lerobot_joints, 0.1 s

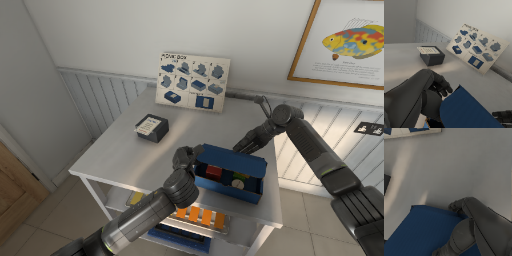R joints 56 22 -41 59 69 -83 58, 575 -116 966, -38 73 -57, 70 -18 -69, 96, tips 15 -10 123, 21 106 124, 4 107 125, -13 107 122, -28 104 102. L joints 24 15 -49 110 -22 -76 123, 515 30 982, 63 -53 -57, -64 -77 0, 22, tips 15 -28 124, 21 -65 125, 3 -65 125, -12 -64 122, -28 -66 109. Torso joints 390. Base. Head 6 41. Camera 77 8 1491, 76 7 -65, 10 -100 0
{"right_j1.pos": 56.3, "right_j2.pos": 21.9, "right_j3.pos": -40.7, "right_j4.pos": 58.5, "right_j5.pos": 69.4, "right_j6.pos": -82.5, "right_j7.pos": 58.3, "right_grip.pos": 100, "right_thumb_x.pos": 15.5, "right_thumb_y.pos": -9.8, "right_thumb_z.pos": 122.7, "right_index_x.pos": 21.1, "right_index_y.pos": 105.9, "right_index_z.pos": 124.2, "right_middle_x.pos": 3.6, "right_middle_y.pos": 106.6, "right_middle_z.pos": 124.9, "right_ring_x.pos": -12.8, "right_ring_y.pos": 106.7, "right_ring_z.pos": 121.6, "right_little_x.pos": -28.2, "right_little_y.pos": 103.9, "right_little_z.pos": 102.5, "left_j1.pos": 24.2, "left_j2.pos": 15.2, "left_j3.pos": -49.4, "left_j4.pos": 109.6, "left_j5.pos": -22.4, "left_j6.pos": -75.7, "left_j7.pos": 123.2, "left_grip.pos": 23, "left_thumb_x.pos": 15.3, "left_thumb_y.pos": -27.5, "left_thumb_z.pos": 124.5, "left_index_x.pos": 21.3, "left_index_y.pos": -64.7, "left_index_z.pos": 125.1, "left_middle_x.pos": 3.3, "left_middle_y.pos": -64.9, "left_middle_z.pos": 125.4, "left_ring_x.pos": -12.3, "left_ring_y.pos": -64.3, "left_ring_z.pos": 121.5, "left_little_x.pos": -28.0, "left_little_y.pos": -66.4, "left_little_z.pos": 109.4, "t1.pos": 389.7, "forward.pos": 0.0, "left.pos": 0.0, "turn_left.pos": 0.0, "pan.pos": 5.6, "tilt.pos": 40.5}

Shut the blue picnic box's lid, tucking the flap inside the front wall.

{"right_j1.pos": 56.1, "right_j2.pos": 22.0, "right_j3.pos": -40.7, "right_j4.pos": 59.0, "right_j5.pos": 69.2, "right_j6.pos": -82.3, "right_j7.pos": 58.4, "right_grip.pos": 100, "right_thumb_x.pos": 12.5, "right_thumb_y.pos": -7.8, "right_thumb_z.pos": 122.7, "right_index_x.pos": 21.1, "right_index_y.pos": 106.0, "right_index_z.pos": 124.0, "right_middle_x.pos": 3.7, "right_middle_y.pos": 106.8, "right_middle_z.pos": 124.8, "right_ring_x.pos": -12.8, "right_ring_y.pos": 106.6, "right_ring_z.pos": 121.8, "right_little_x.pos": -28.3, "right_little_y.pos": 104.8, "right_little_z.pos": 102.3, "left_j1.pos": 22.9, "left_j2.pos": 15.9, "left_j3.pos": -49.5, "left_j4.pos": 111.6, "left_j5.pos": -22.9, "left_j6.pos": -76.4, "left_j7.pos": 123.1, "left_grip.pos": 23, "left_thumb_x.pos": 15.4, "left_thumb_y.pos": -27.7, "left_thumb_z.pos": 124.5, "left_index_x.pos": 21.2, "left_index_y.pos": -64.3, "left_index_z.pos": 125.0, "left_middle_x.pos": 4.3, "left_middle_y.pos": -65.8, "left_middle_z.pos": 125.3, "left_ring_x.pos": -12.8, "left_ring_y.pos": -65.9, "left_ring_z.pos": 121.9, "left_little_x.pos": -27.9, "left_little_y.pos": -68.0, "left_little_z.pos": 109.4, "t1.pos": 389.7, "forward.pos": -0.1, "left.pos": -0.1, "turn_left.pos": 0.0, "pan.pos": 5.4, "tilt.pos": 40.5}
